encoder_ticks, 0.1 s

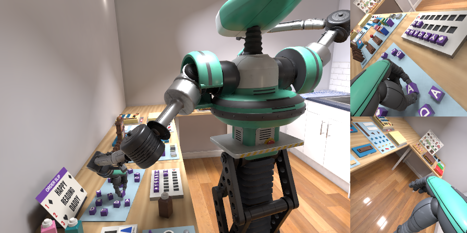R joints -3 125 28 121 105 -63 47, 414 -241 526, 0 0 -100, 100 0 0, 96, tips 15 -12 123, 21 106 124, 4 106 125, -13 107 122, -28 104 102. L joints -49 43 33 92 98 -55 -80, 213 503 47, 0 -1 -100, -81 59 0, 9, tips 15 -31 124, 16 -65 125, 7 -44 69, -10 -40 61, -21 -39 55. Torso joints 454. Base. Camera -696 509 606, 93 -28 -25, -30 -95 -5
2011,3465,2365,3428,3240,1337,2588,96,15,-12,123,21,106,124,4,106,125,-13,107,122,-28,104,102,1491,2542,2424,3090,3167,1421,1139,9,15,-31,124,16,-65,125,7,-44,69,-10,-40,61,-21,-39,55,454,0,0,2048

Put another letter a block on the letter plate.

2011,3464,2364,3428,3240,1337,2588,96,15,-12,123,21,106,124,4,106,125,-13,107,122,-28,104,102,1445,2511,2458,3187,3102,1468,1279,0,16,-41,122,17,-55,123,7,-44,67,-10,-40,60,-21,-39,54,455,0,0,2048
